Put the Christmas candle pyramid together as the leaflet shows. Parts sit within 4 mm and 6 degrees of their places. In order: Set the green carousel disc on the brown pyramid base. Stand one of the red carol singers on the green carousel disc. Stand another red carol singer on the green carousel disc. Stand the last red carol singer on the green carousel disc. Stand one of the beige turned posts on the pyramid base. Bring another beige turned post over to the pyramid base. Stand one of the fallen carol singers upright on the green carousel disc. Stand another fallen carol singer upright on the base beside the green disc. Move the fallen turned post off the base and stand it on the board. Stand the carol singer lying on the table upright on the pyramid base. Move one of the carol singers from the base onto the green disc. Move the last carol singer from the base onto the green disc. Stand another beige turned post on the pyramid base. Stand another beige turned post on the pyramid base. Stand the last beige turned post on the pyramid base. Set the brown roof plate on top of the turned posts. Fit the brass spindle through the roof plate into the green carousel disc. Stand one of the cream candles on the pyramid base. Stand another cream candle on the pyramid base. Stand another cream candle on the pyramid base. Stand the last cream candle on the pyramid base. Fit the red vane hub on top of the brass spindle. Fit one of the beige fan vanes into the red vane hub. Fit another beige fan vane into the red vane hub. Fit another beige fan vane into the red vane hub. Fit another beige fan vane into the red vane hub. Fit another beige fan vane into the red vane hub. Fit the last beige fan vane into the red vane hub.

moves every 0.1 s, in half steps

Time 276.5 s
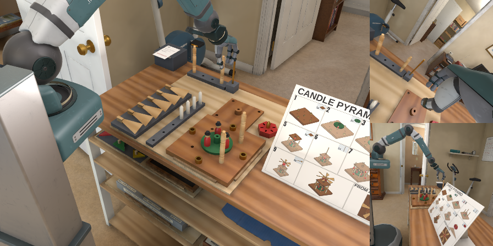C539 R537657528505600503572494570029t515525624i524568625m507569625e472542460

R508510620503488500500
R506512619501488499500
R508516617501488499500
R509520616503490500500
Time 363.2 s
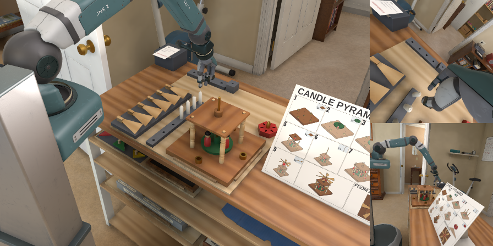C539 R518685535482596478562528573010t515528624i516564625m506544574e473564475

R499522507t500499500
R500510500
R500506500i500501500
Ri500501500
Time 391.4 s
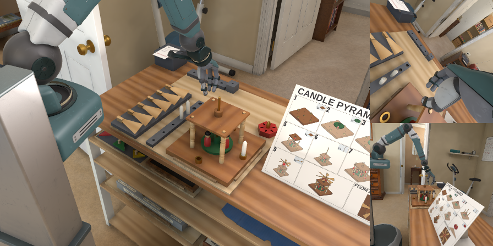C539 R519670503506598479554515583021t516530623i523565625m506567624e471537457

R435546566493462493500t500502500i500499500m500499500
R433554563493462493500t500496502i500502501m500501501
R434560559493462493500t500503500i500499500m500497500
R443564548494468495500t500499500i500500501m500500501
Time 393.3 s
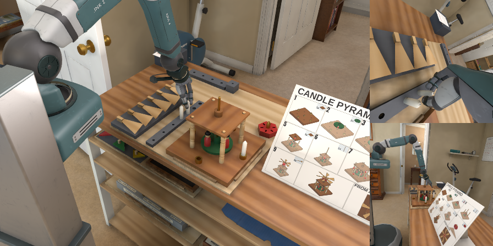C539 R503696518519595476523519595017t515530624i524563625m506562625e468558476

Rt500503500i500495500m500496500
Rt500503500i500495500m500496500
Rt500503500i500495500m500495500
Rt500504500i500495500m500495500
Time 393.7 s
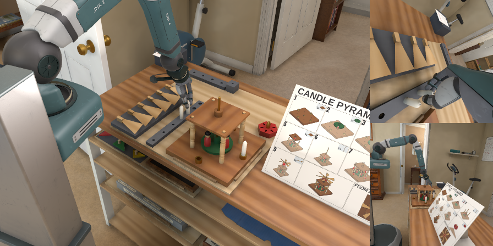C539 R503696518519595476523519595010t515533624i524558626m507558625e468558476

Rt500499500i500499500m500495500
Rt500502499i500498499m500499499
Rt501508497i499497498m500498498
Rt501513496i499495498m499497498
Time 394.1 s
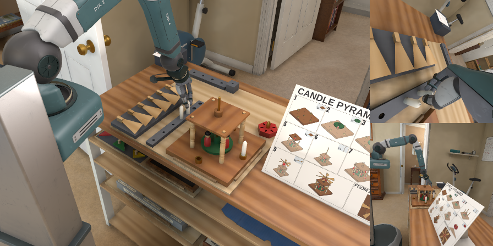C539 R503696518519595476523519595008t516534624i524557625m507556625e468558476

Rt500510498i499496499
Rt500508498
Ri499495498m500496498
hold
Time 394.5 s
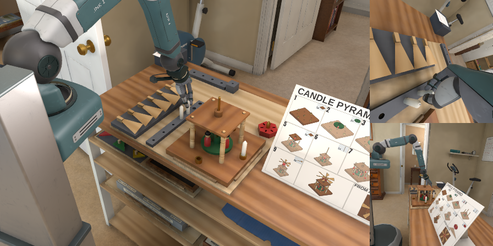C539 R503696518519595476523519595006t515535624i524556625m506557625e468558476

hold
R500490500
R500476500
R500460500
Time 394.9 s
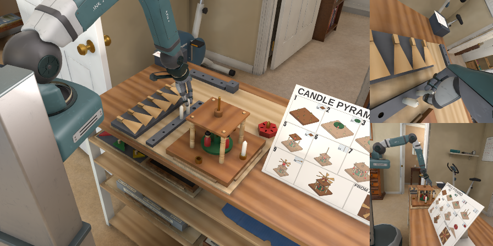C539 R503693518520595476523519595006t515535624i524556625m506557625e468556475

R501450496t500508498i499496499
R504440476500504500500
R507434455501510501500
R511442428501516501500t500509497i499495498
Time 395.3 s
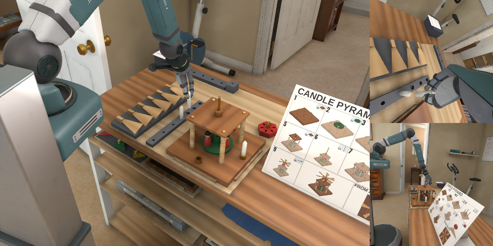C539 R503680512518595476528518594006t515535624i524556625m506557625e466546470

R514456409501520501500t501510497m500494498
R514478398500522503500i499494498m500494497
R514498398500522503500
R512524415501520501500
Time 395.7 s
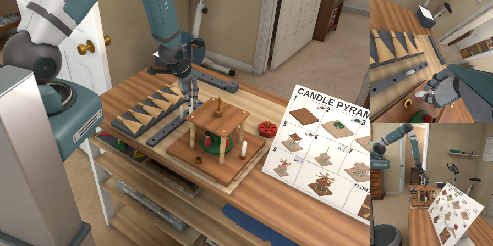C539 R505677492513596475542518589006t516535624i524555625m506556625e468537460

R510542440500514500500i498495498
R506542467
R504528487500502500500
R501514496
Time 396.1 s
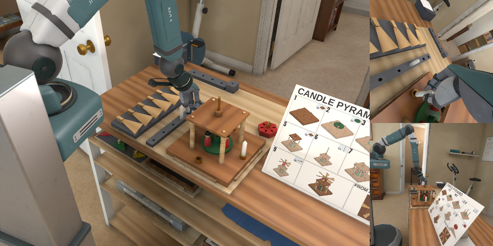C539 R506684487512596474546518587006t516535624i524556625m506556625e473542459

R500506500
hold
hold
hold
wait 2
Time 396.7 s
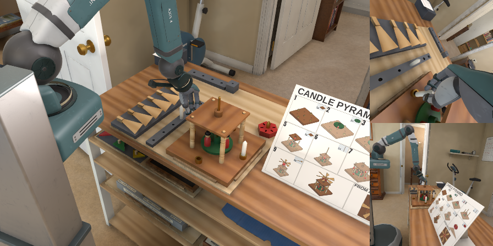C539 R506685487512596474546518587006t516535624i524556625m506556625e474543459

R501502499507510501500
R501506499511520502500
R501508499510516501500t500511496
R501508499
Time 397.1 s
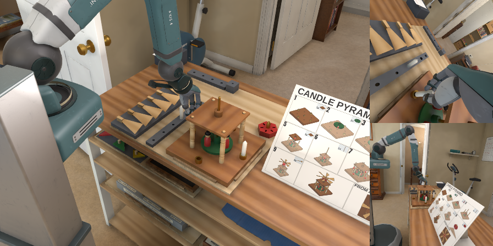C539 R506686487509597479553513584006t516535624i524556625m506556625e475544459

R500508500
R500508500
R500506500
R500504500
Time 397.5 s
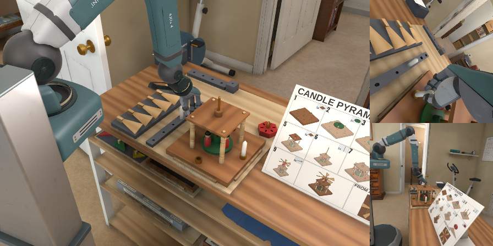C539 R506687487509597479554513583006t515535624i524556625m506557625e475545460

R500502500
R500502500
hold
hold
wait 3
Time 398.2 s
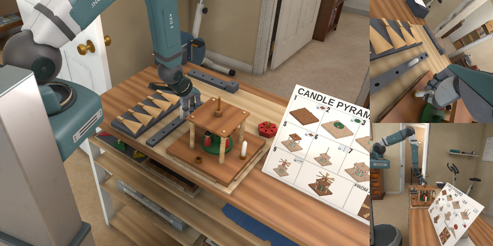C539 R506688487509597479554513583006t515535624i524556625m506557625e476546460

R500510500
R500520500
R500520500
R500512500
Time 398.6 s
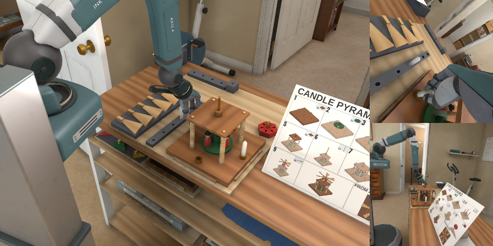C539 R506691487509597479554513583006t515535624i524556625m506556625e477548461

R500506500
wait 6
R500500500
hold
hold
hold
R500500500
hold
hold
hold
Rt500508498i500497499m500496498
Rt500502500i500499500m500499500
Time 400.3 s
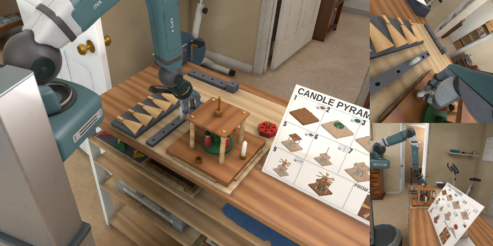C539 R506691487509597479554513583006t515535624i524556625m507557625e477548461

Rt500499500i500501500m500501500
Rt500497500i500503500m500503500
Rt500495500i500507500m500507500
Rt500492500i500511500m500510500
Rt500495500i500509500
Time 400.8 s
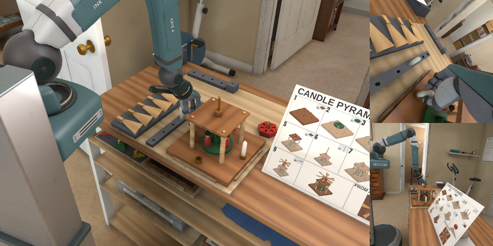C539 R506691487509597479554513583018t515530624i524562625m507563625e477548461

Ri500504500m500504500
hold
hold
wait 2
R500494500
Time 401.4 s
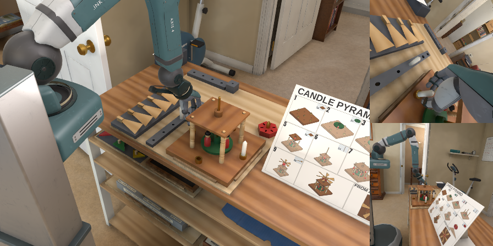C539 R506691487509597479554513583025t515527624i524566625m507567625e477548461

R500486500
R499472499
R499462501501502501500
R496450510507510504500
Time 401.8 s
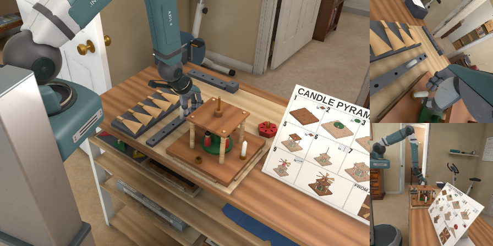C539 R506684487509598480555512583025t515527624i524566625m507567625e475544459

R492446517514520505500
R489452526521526506500
R485466530523528508500
R485480536524528509500
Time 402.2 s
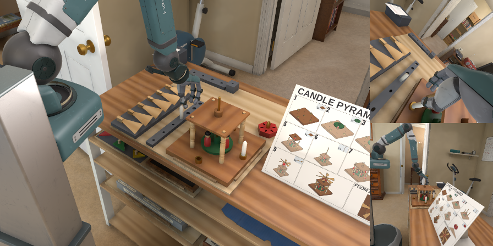C539 R503676493501600493568504573025t515527624i524566625m507567625e470537458

R484490537526528511500
R483500539527528509500
R483508539526526511500
R485518536527526512500
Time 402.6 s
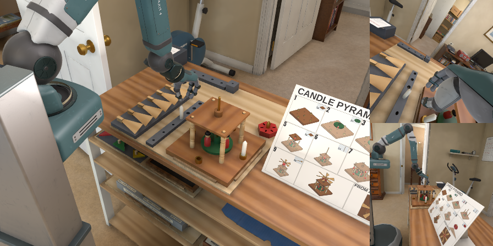C539 R500676501494599512581498558025t515527624i524566625m507567625e468538461

R487526532527526512500
R489532526527526512500
R491538524527526512500
R492548520526522511500
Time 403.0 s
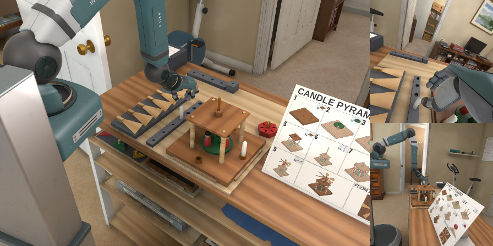C539 R498683508490594533591495541025t515527624i524566625m507567625e470547467

R492554514520518508500
R495554509511510505500
R499548504
R500536500
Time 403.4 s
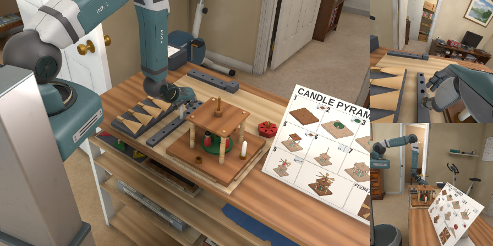C539 R497693510489591540594496535025t515527624i524566625m507567625e473559472

R501526499
R501514499
R501508499
hold
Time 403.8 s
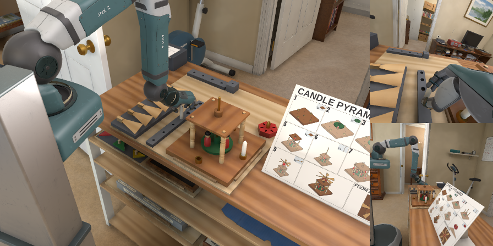C539 R497696510489591540594496535025t515527624i524566625m507567625e474563473

R500500500
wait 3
Rt500504500i500496500m500496500
R499498501
Ri500496500m500496500
Rt500503500i500496500m500496500
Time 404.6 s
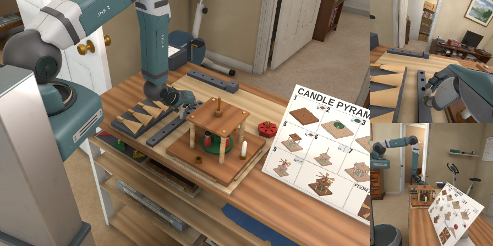C539 R497696510489591540594496535018t515530624i524563625m507564625e474562473

Rt500503500i500496500m500496500
Ri500496500m500496500
Rt500503500i500496500m500496500
Rt500503500i500496500m500496500
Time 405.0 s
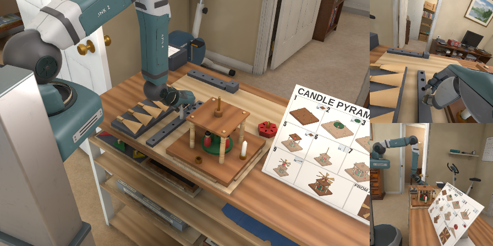C539 R497696510489591540594496535010t515533624i524558625m507559625e474562473

Rt500503500i500496500m500495500
Rt500498500i500495500m500501500
Rt500504499i499499499m500499499
Rt501510497i499498498m499497498
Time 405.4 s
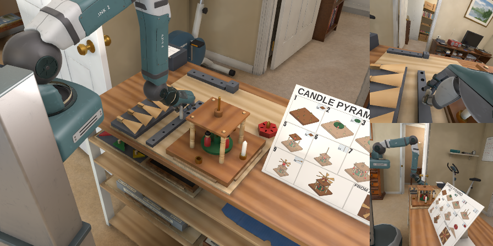C539 R497696510489591540594496535009t515532624i524555626m507558625e474562473

Rt501513496i499498498m499495498
Rt501509497m500496498
Rt500507498i499496499
Rm500495498
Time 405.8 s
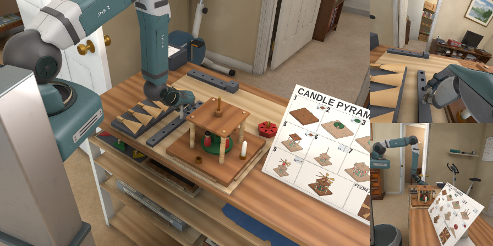C539 R497696510489591540594496535006t516535624i524556625m506558625e474562473

hold
hold
R500488500t500508498
R500476500t500509497
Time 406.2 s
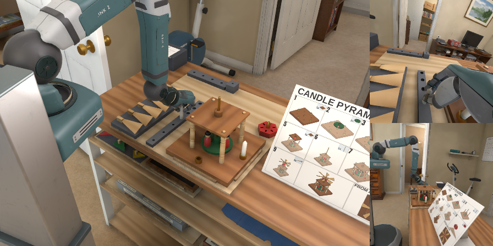C539 R497695510489591540594496535006t515535624i524555625m506557625e474562473

R499462499
R497454497
R488446483m500495498
R476448464500502500500i499496499
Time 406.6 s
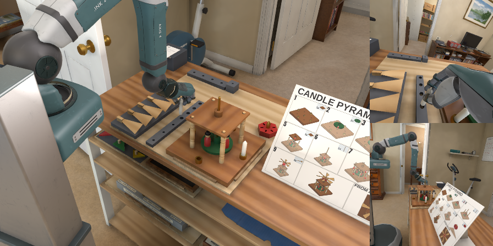C539 R496686508490591540594495535006t515535624i524556625m506557625e472553470

R457468438
R445490418500504500500t500511497i499495498m500494497
R449508405499508501500
R462514398499512501500
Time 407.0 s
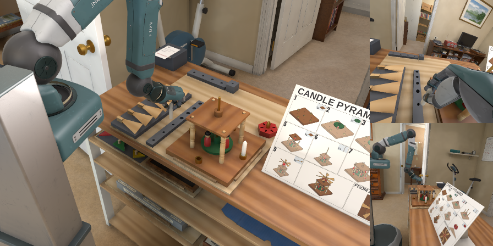C539 R487682493491591540595496532006t515535624i524555625m507557625e472549467

R480518393499518501500
R498518391499524501500
R519518392499530501500
R535512396499534501500
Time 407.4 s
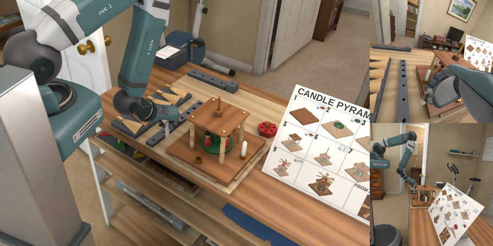C539 R486686471497591540599496516006t515535624i524555625m507557625e483557459

R555498406497534500500
R571484419497534500500
R583476435497530500500
R585474451499524501500
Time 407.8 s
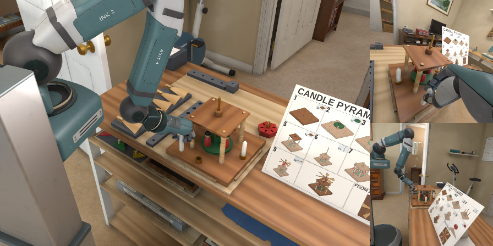C539 R499684455505592539600497493006t515535624i524555625m507557625e491553443

R571486465499516501500
R552500474499512499500
R528514485
R511518494
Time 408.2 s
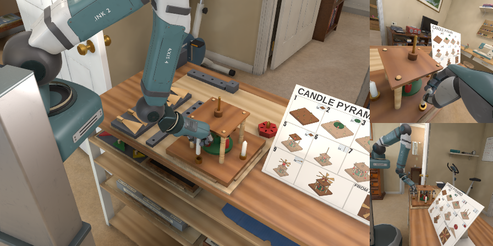C539 R510683449509592538599497484006t515535624i524555625m507557625e492550435

R500514497
R499506499
hold
hold
hold
